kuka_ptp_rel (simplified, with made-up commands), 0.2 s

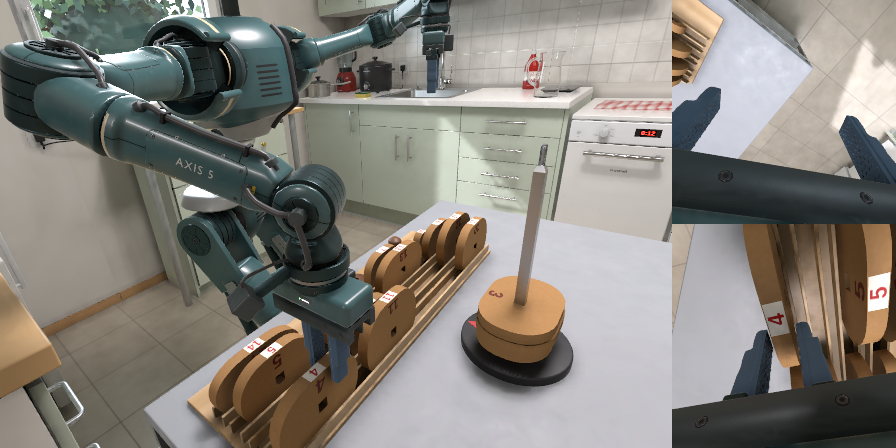R joints 92 82 -115 86 92 -67 -63, 388 -537 96, 0 0 -100, -92 40 0, 24. L joints 104 40 -86 97 102 -101 58, 463 176 343, 0 0 -100, 0 100 0, 110. Torso joints 410. Base. Camera 517 -852 433, -29 86 -41, 96 28 -8

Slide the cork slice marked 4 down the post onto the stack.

R: PTP_REL {A1 -0.07, A2 -0.12, A3 -0.03, A4 -0.13, A5 0.10, A6 0.03, A7 -0.07}
R: GRIP(0.0)
